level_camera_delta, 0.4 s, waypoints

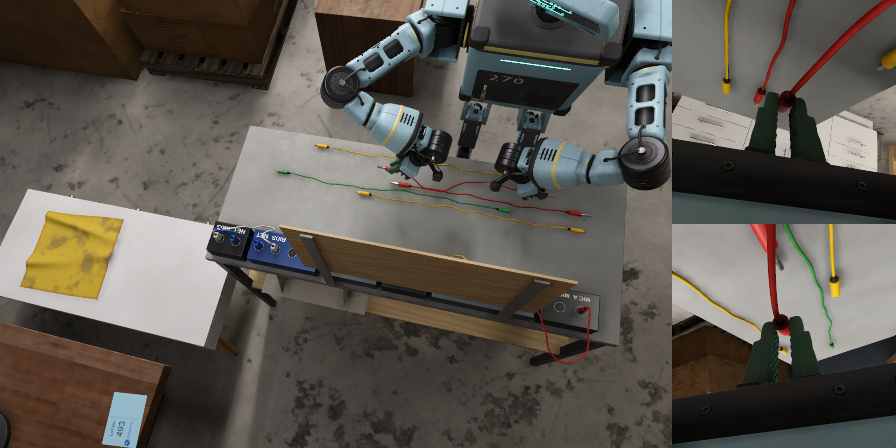R 21 1357 697, -58 80 15, -39 -11 -92, 13. L 451 1369 595, 57 81 -13, 9 10 99, 13. Base. Camera 1441, -11 93 35, 99 11 0

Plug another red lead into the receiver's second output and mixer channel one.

R600450398470522468488 L499442420487478543488 B500500500
